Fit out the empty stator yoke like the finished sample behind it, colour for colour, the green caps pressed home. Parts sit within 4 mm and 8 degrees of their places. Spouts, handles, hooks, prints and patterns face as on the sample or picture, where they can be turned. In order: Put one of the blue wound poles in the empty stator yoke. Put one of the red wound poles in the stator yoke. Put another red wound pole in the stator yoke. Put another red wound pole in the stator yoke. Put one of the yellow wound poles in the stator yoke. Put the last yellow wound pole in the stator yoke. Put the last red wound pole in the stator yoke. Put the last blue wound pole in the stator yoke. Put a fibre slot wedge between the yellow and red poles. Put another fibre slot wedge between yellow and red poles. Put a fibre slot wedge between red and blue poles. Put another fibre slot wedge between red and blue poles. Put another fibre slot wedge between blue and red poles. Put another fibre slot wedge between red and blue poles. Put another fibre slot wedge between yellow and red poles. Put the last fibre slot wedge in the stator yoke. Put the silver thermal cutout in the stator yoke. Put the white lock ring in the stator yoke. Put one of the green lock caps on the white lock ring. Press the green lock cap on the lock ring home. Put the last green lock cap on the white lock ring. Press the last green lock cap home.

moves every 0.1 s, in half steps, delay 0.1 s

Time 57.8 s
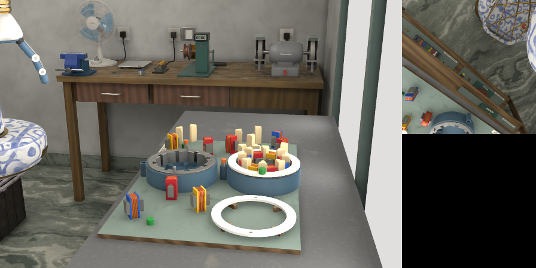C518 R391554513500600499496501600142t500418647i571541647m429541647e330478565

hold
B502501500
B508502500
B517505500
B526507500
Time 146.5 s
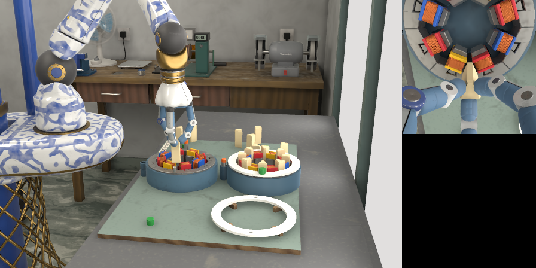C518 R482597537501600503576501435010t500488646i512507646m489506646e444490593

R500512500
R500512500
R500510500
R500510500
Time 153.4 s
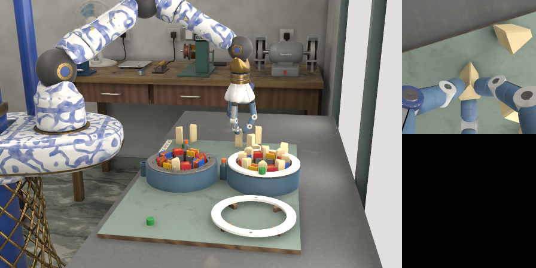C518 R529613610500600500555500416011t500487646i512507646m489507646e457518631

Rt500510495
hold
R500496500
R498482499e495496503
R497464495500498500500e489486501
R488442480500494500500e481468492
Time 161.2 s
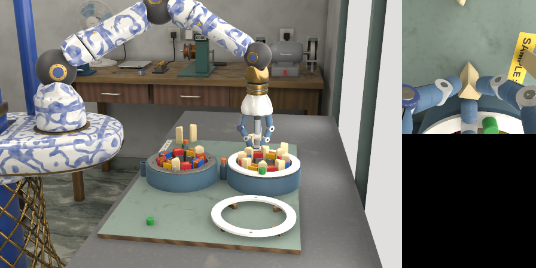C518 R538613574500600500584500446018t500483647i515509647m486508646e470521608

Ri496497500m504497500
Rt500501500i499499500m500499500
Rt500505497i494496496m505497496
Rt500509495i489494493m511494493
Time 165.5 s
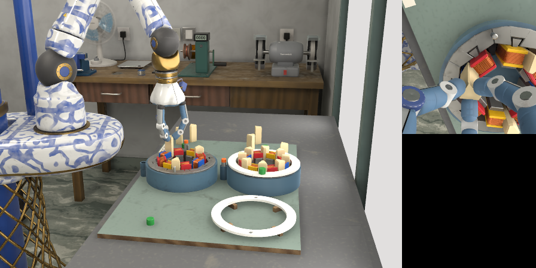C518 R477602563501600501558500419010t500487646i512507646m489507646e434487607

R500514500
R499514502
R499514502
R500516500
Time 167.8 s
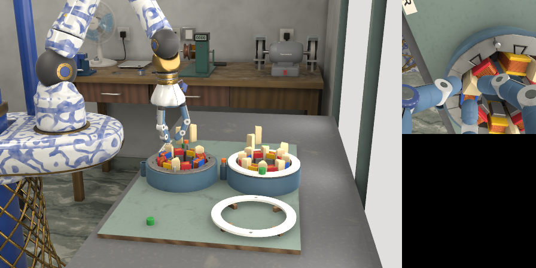C518 R477603567501600501557500418021t500482647i516509646m484510646e432486608

R510492618499508502500t500499500
R509498626500508500500
R508504627502510501500
R508510627502510501500e475522562
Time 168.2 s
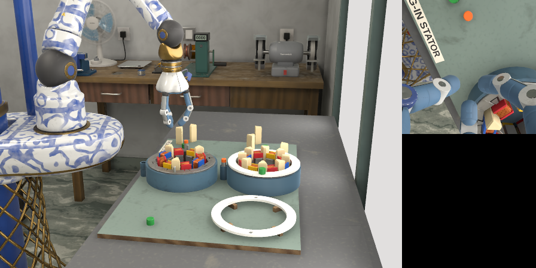C518 R479600590501600500553499415023t500481647i517510647m484510646e422486619

R510518618502508501500e484528561
R508528599503506500500e493530553
R507534570503506500500e504526539
R504534539
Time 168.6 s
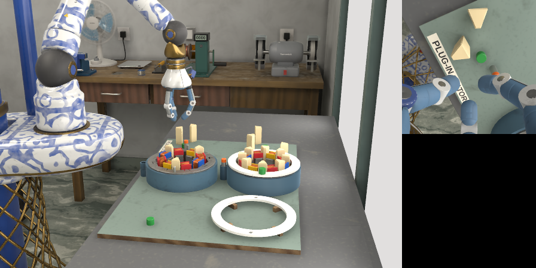C518 R481603614500600499547499412023t500480647i517510647m484510646e418492632

R503526515
R500514503
hold
hold
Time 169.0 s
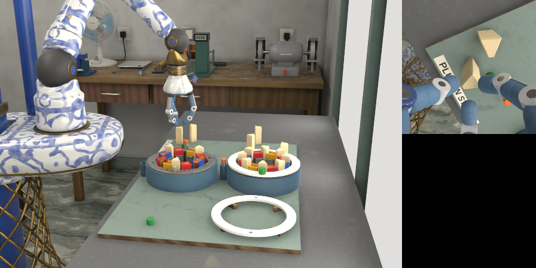C518 R481609620500600500546500411023t500480647i517510647m484510646e420495636

hold
R503506497
R505514494498502499500
R504522495
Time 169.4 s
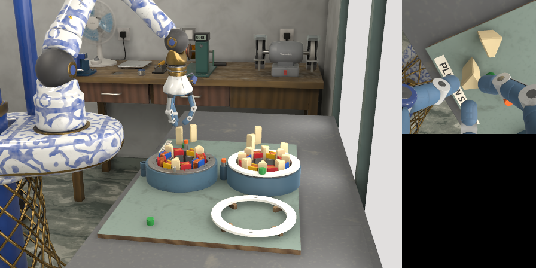C518 R481609619500600500546500411023t500480647i517510647m484510646e420495636

R501524498
R500516500
hold
hold
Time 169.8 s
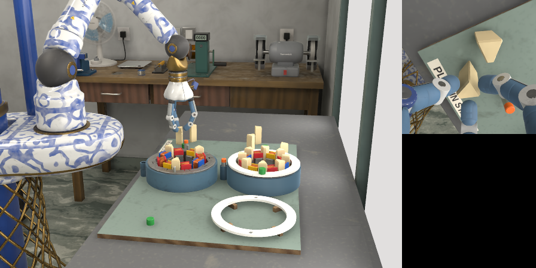C518 R482614619500600499545499411023t500480647i517510647m484510646e423497637

hold
Rt500505500i496497500m504498500
hold
Rt500505500i496497500m504498500
Rt500505500i495498500m504497500
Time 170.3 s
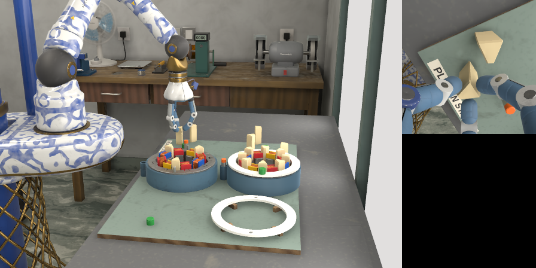C518 R482614619500600500545499411019t500483647i515509647m485509647e423497637

Rt500501500i499500500m504497500
Rt500503498i496498498m503498498
Rt500507496i491494494m508495495
Rt500509496i489493494m509495494
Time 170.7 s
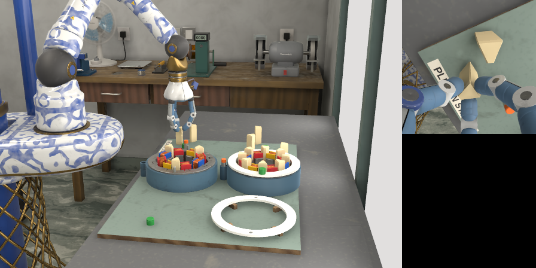C518 R482614619500600500545499411013t500486647i513507647m488507647e423497637

hold
Ri491494495
hold
hold
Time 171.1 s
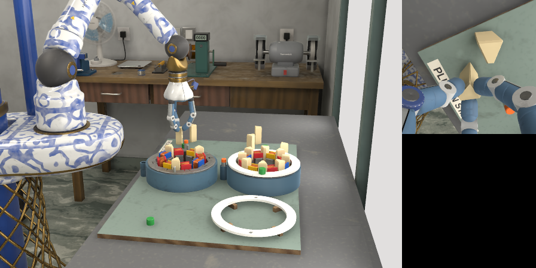C518 R482614619500600500545499411012t500486647i512507646m488507646e423497637

R501484498
R501468496
R503446487
R506430474
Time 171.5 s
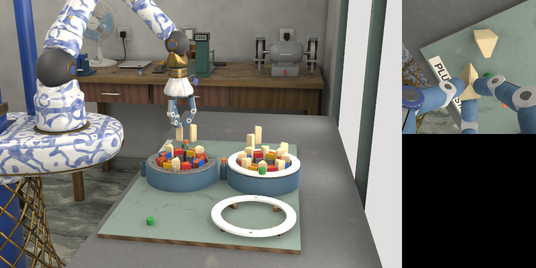C518 R482609618500600500545499411012t500486647i512507646m488507646e421495636

R514424447502504501500e485472465
R520430421t500509495i489493493m511493494
R527446401500506500500t500510495i487492493m512493493
R528462389i487492492
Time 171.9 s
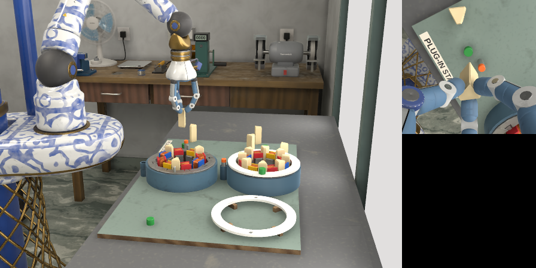C518 R485594606500600501543501410011t500487646i512507646m488507646e418489628

R532478384497506500500t500510495m512492493
R530490383499506502500e561510472
R530498383500508500500
R530500383498506499500
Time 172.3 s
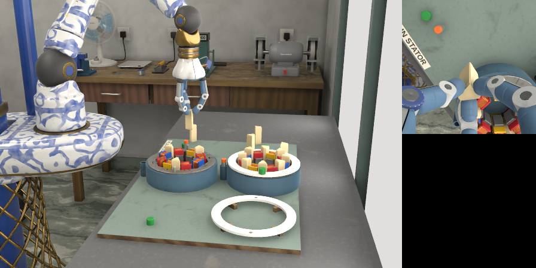C518 R491590582500600501539501408011t500487646i512507646m488507646e428489620

R530502383498506499500
R529506387498506499500
R525514402498506499500e564530459
R519522420e556530466
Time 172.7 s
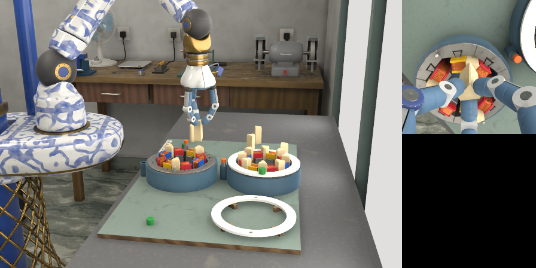C518 R497591560500600501535501406011t500487646i512507646m488507646e443493610

R512526450498502499500
R506526477
R501514493
hold
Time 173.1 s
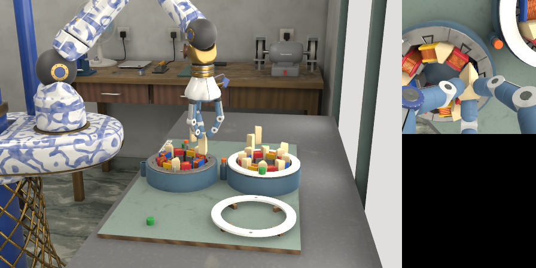C518 R500596548500600500534500406011t500487646i512507646m488507646e452498605

R500500500
hold
hold
R500502500499500502500
R498508499
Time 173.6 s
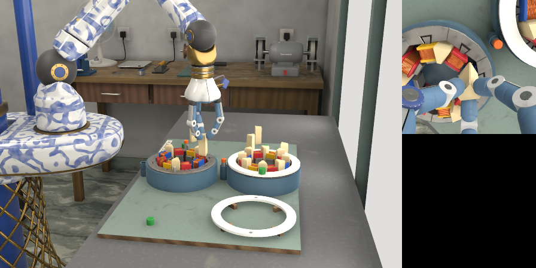C518 R500597548500600500534500406011t500487646i512507646m488507646e452498605

R500510500500500503500
R500510500
R500510500
R500512500
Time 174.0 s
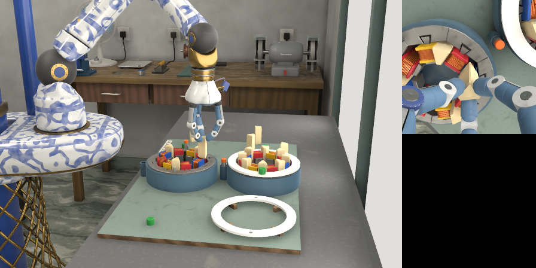C518 R500598548499600500534500406011t500487646i512507646m488507646e454499605

R498512499
R498512499
R500510500
R500510500
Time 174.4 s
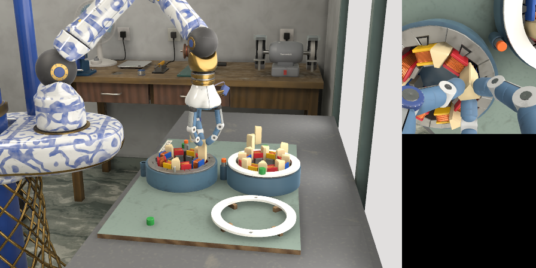C518 R499601548499600500534500406011t500487646i512507646m488507646e455500604

R500510500
R500512500i488492493m513493492
R500512500
R500512500
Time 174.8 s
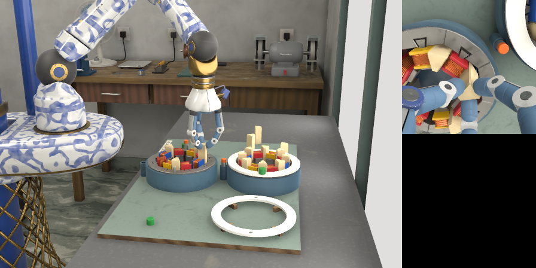C518 R500603548499600500534501406011t500487646i512507646m488507646e456501604

R500510500
R500510500
R500510500
R498512499
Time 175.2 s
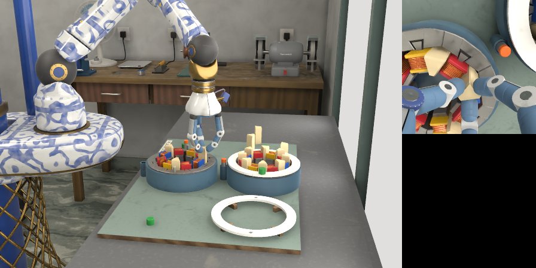C518 R500606548499600500534500406011t500487646i512507646m489507646e457502604

R498512499
R500510500
R500510500
R500508500
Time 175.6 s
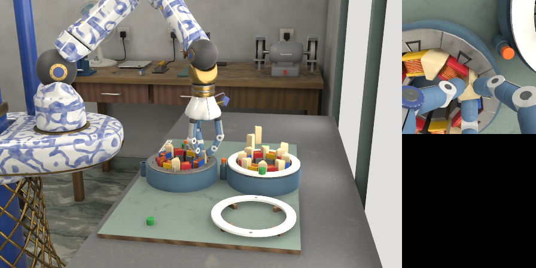C518 R500608548499600500534501406011t500487646i512507646m489507646e458503604

R500504500
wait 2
Rt500506497i493495496m507496496
R500500500t500501500i499500500m501500500
Rt500499500i501500500m499500500
R502498501t500498500i501501500m499501500
R502486501i502501500m499501500
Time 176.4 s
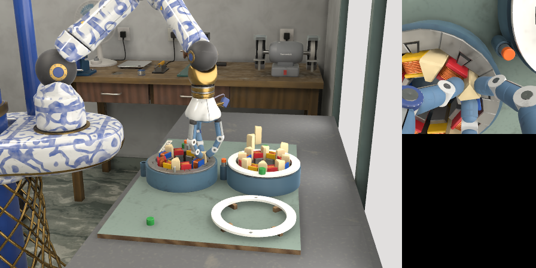C518 R500609548499600500534500406014t500485647i513507647m487508646e458503603

R505468507t500498500i502501500m498501500
R514448521500502500500t500497500i502501500m498501500e480486522
R527436540500504500500t500497500i502501500m498501500
R546442563500506500500m498501500
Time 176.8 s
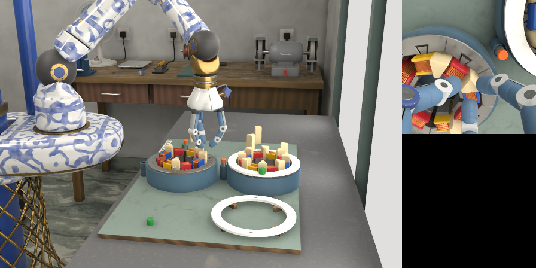C518 R502601551499600500533500406019t500482647i515509647m485509646e456501605

R561456583500508500500i501501500
R570474598500508500500
R573486603501508498500m499500500
R573498603501508498500e517538542
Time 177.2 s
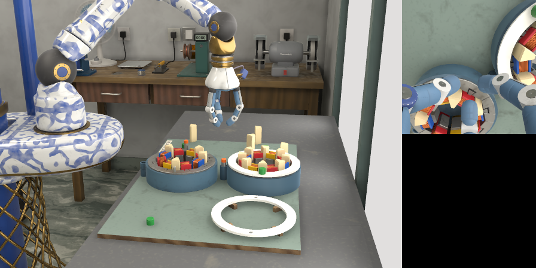C518 R515593569499600499528500404022t500481647i517509647m484510646e453502614

R572510602501510498500e521546540
R570524598501510498500e526552534
R565538591501508498500
R552554573501506498500
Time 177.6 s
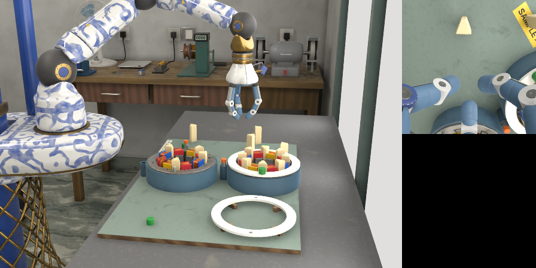C518 R530595590499600499521499402023t500481647i517510647m483510646e457511622

R535564549501504498500
R518554522
R508540506
R502520501
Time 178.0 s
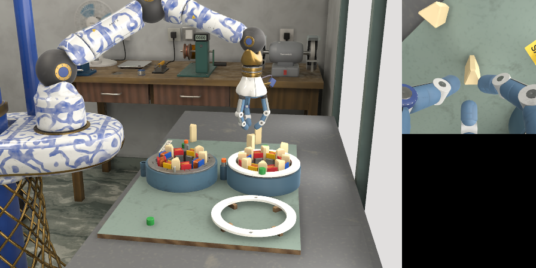C518 R536607599499600499518499402023t500481647i517510647m483510646e462521625

R500506500501500498500
hold
hold
R501506493
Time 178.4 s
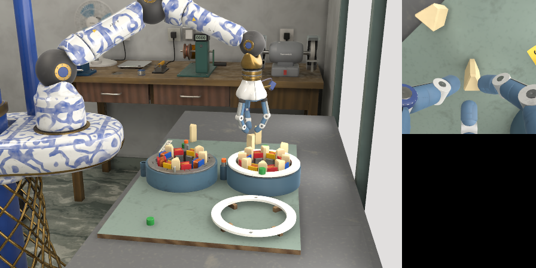C518 R537609599500600500518500402023t500481647i517510647m483510646e463522625

R502514488
R500522490
R500524497
R500516500
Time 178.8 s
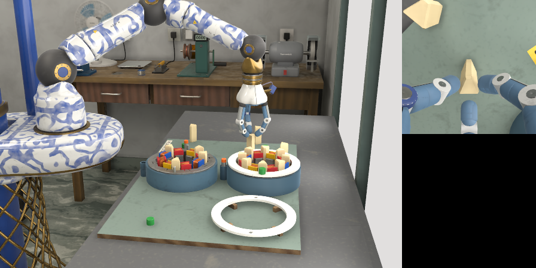C518 R537612597500600500518500402023t500481647i517510647m483510646e464523625

hold
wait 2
Rt500505500i496498500m503498500
hold
Rt500505500i496497500m503498500
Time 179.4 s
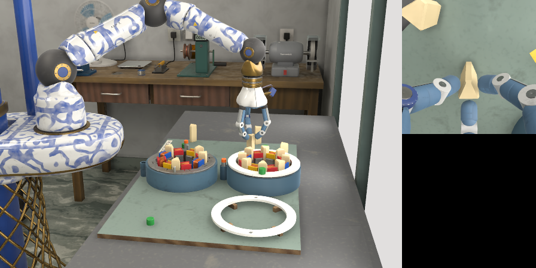C518 R537613597500600500518500402021t500482647i516509647m484509646e464524625

Rt500505500i495497500m504498500
Rt500501500i499500500
Rt500502499i498499499m500499500
Rt500506497i493495496m505497497
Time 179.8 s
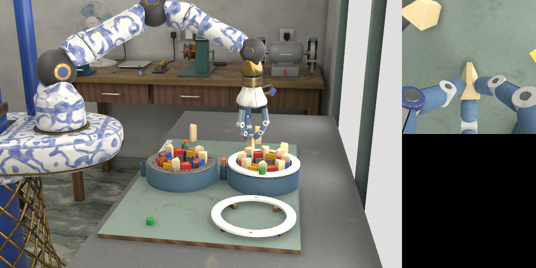C518 R537613598500600500518500402014t500486647i513508648m487508647e464524625

Rt500510495i488492493m509495494
Rt500509496i489493494m509495495
hold
hold
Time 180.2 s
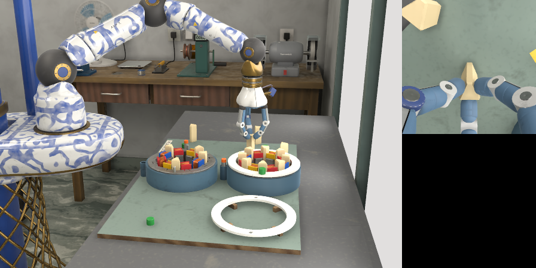C518 R537613597500600500518500402012t500487647i512507647m488507646e464524625

hold
R498484499
R498468496500498500500
R492444488500490500500
R482428475500482500500e479458491
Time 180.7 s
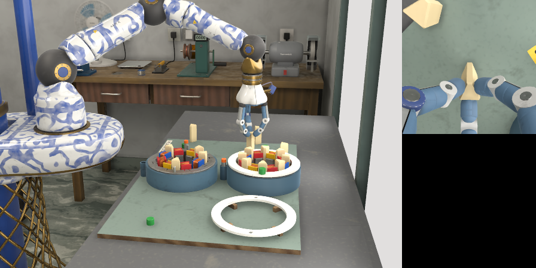C518 R537610597500600500519500402012t500487647i512508647m488507646e464522624

R464422453500466500500e473444483
R449428430500450500500i489492494m509495496
R438446414500440500500t500510496i488491493m510495495
R433464407499434502500t500511495i487490492m512494494
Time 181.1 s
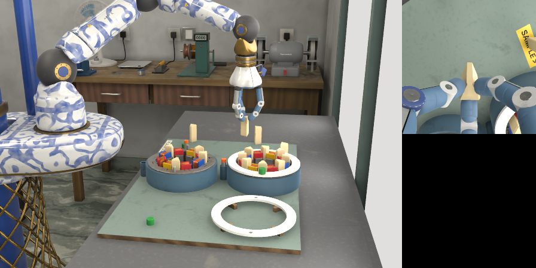C518 R530595588501600500541500409012t500487647i512508647m488507646e458510620

R430480405499432502500t500511494i486490492m513493493
R428490401499430502500
R428496401499430502500m512493493e476462444
R430500405499432502500i486490491e477468446
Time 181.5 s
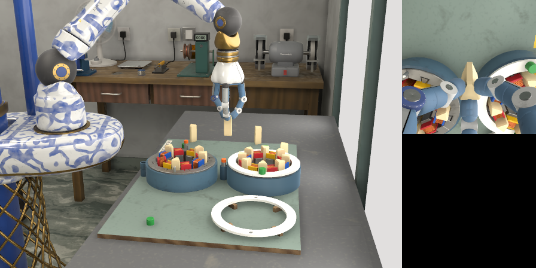C518 R515590568501600501579500439011t500488647i512507647m488507646e451498609

R430502405499432502500e477472443
R432506406499434502500e480476442
R439514417499442502500e488484449
R452522433499452502500e496492458
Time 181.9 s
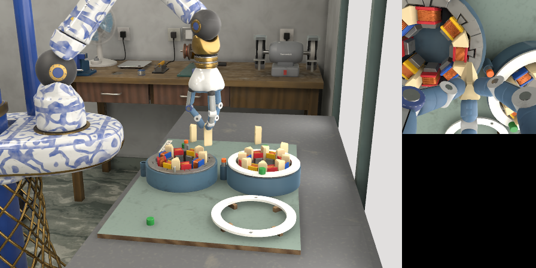C518 R500591548500600501599500484011t500487646i512507647m488507646e446492596

R470526458499468502500e504500473
R484524479500484500500e509504486
R495516493t500509495i488491493m510495494e505504497
Rt500508497i491492495m508496496
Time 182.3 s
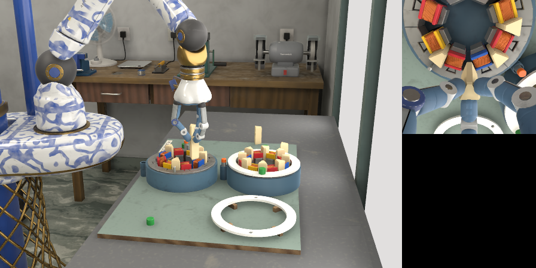C518 R493595539499600501600501508011t500487646i512507647m488507646e446491590

hold
Rt500508496i490493494
hold
R500502500
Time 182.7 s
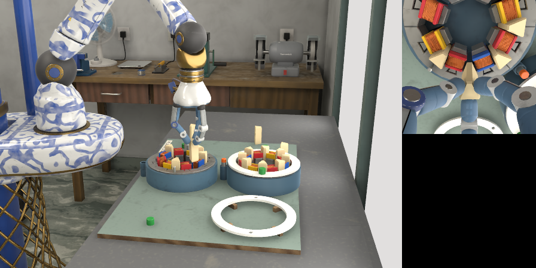C518 R493597538500600501600500509011t500487647i512507647m488507646e447492590

R502506501498502499500
R502510501
R500510500
R500512500
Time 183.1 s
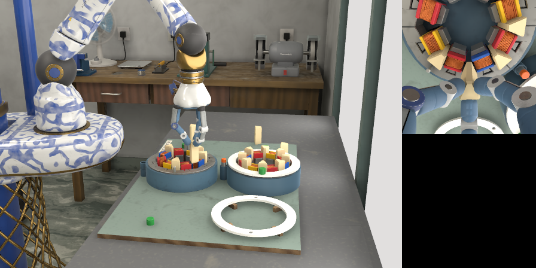C518 R493598539500600500600500508011t500487647i512507647m488507646e447492590

R500512500
R500512500
R498510499
R498510499
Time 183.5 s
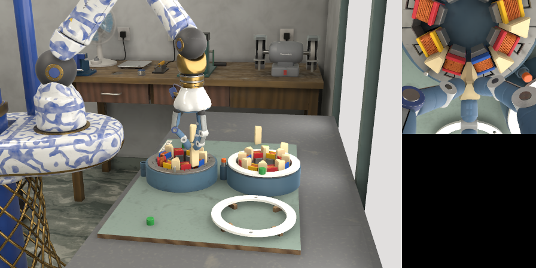C518 R493600539500600500600500508011t500487647i512507647m488507646e448493589

R500510500
R500512500
R500512500
R500512500
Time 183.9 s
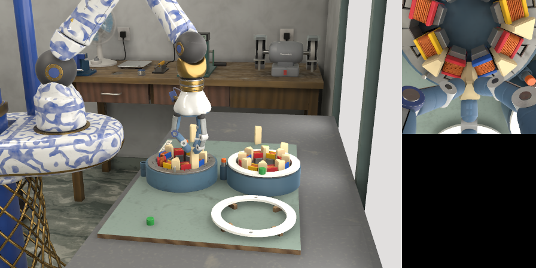C518 R493603538500600500600500508011t500487647i512507647m488507646e449494589

R500510500
R500510500
R500510500
R500512500
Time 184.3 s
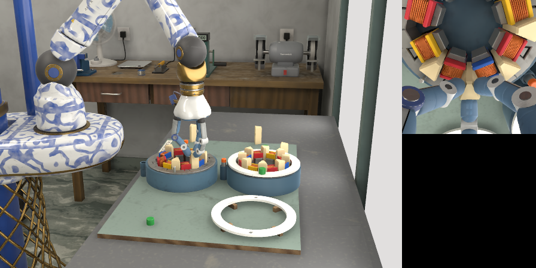C518 R493605538500600500600500508011t500487647i512507647m488507646e451495589

R500512500
R500510500
R500510500
R500510500
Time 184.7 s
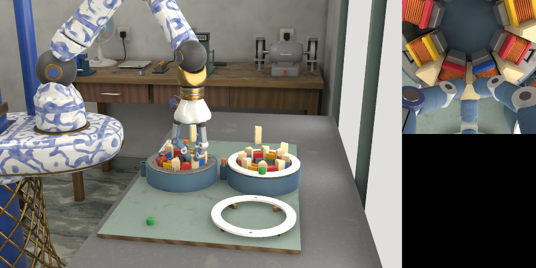C518 R493608538500600500600500508011t500487647i512507647m488507646e452496588

R500510500
Rt500509496i489492493m508495495
Rt500510496i488491493m509494495
R500504500t500511495i487491492m511493494
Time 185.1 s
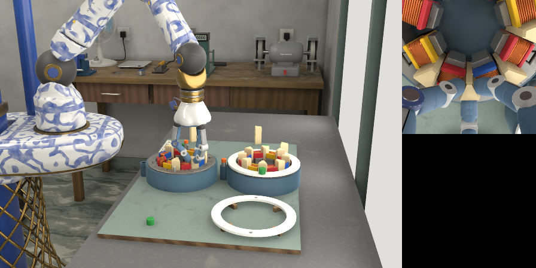C518 R493609538500600500600500508011t500487647i512507646m488507645e452496588

Ri486490492
Rt500506497i492495496m506496497
R500500500t500501500i499499500m501500500
R500498500t500499500i501500500m499500500
Rt500498500i501501500m499501500
R502492501t500498499i501501499m498501499
R502480501t500498500i502501500m498501500
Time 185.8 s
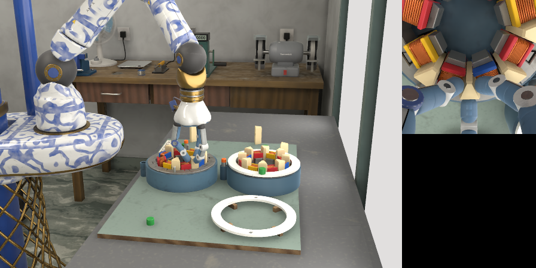C518 R493609538500600500600500508015t500485647i514508647m487508646e452496588

R511464509500502500500t500497500i503501500m497501500
R529450518500506500500t500497500
R552450532500510500500i502501500m498501501
R576462549500512500500e518518535
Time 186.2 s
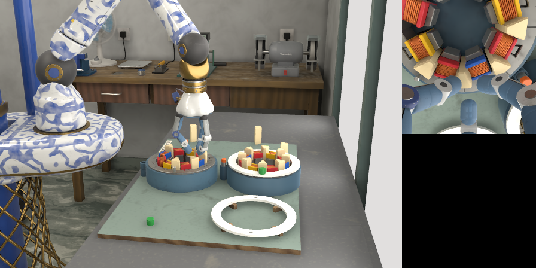C518 R496602540500600500600500506021t500482647i516509647m484509646e450494590

R593476560500514500500e535532539
R602490565500516500500
R602498565500518500500
R602502565501518498500
